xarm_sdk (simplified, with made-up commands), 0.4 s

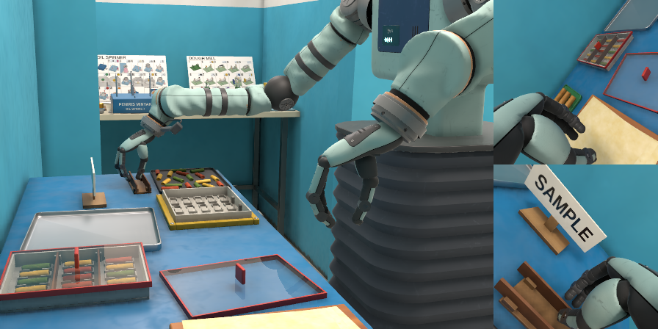R 574 -359 831, 0 -1 -100, 100 4 0, 12, tips 13 27 105, 18 52 105, 3 52 105. L 388 430 964, 0 0 -100, -98 17 0, 22, tips 13 -22 105, 17 -56 106, 3 -57 105. Base. Camera 673 1021 1166, -26 -94 -22, -96 26 2
right.set_servo_cartesian([574.0, -358.8, 831.5, -179.8, 0.4, 92.6])
right.set_gripper_position(125)
right.move_thumb(12.7, 27.1, 104.7)
right.move_index(17.7, 51.5, 105.3)
right.move_middle(3.5, 51.7, 105.3)
left.set_servo_cartesian([388.3, 429.5, 963.8, 180.0, -0.2, -100.0])
left.set_gripper_position(227)
left.move_thumb(12.8, -22.2, 104.6)
left.move_index(17.5, -56.1, 105.5)
left.move_middle(3.5, -56.7, 105.4)
base.move(0.0, 0.0, 0.0)

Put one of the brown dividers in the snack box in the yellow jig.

right.set_servo_cartesian([573.9, -358.6, 823.5, -179.8, 0.4, 92.6])
right.set_gripper_position(102)
right.move_thumb(12.7, 30.2, 104.6)
right.move_index(17.7, 49.1, 105.3)
right.move_middle(3.5, 49.2, 105.3)
left.set_servo_cartesian([388.0, 429.5, 963.3, 180.0, -0.2, -100.0])
left.set_gripper_position(234)
left.move_thumb(12.8, -21.7, 104.9)
left.move_index(17.5, -56.2, 105.5)
left.move_middle(3.5, -57.1, 105.3)
base.move(0.0, -0.1, 0.0)
